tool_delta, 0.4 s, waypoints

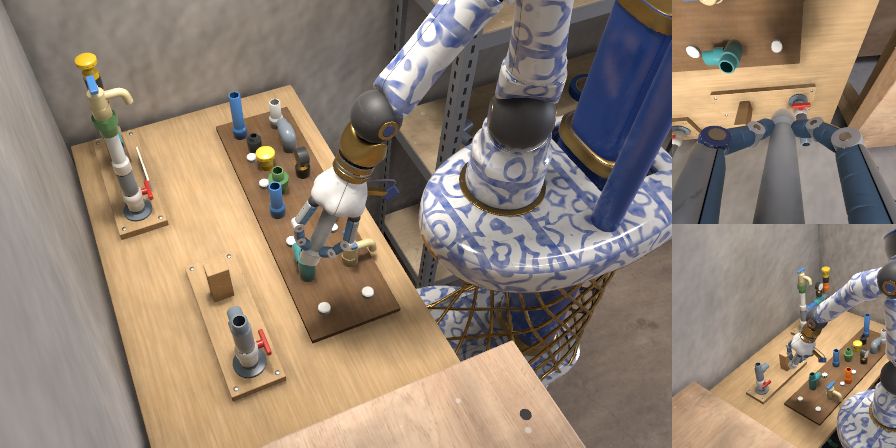R -36 864 658, -36 91 -20, -13 -26 -96, 20, tips 0 -19 145, 15 9 145, -15 8 145. Base. Camera 1091, 0 78 63, 100 0 0

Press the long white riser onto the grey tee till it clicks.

R430577500505510478485t500512495i485491492m514492492 B500500500
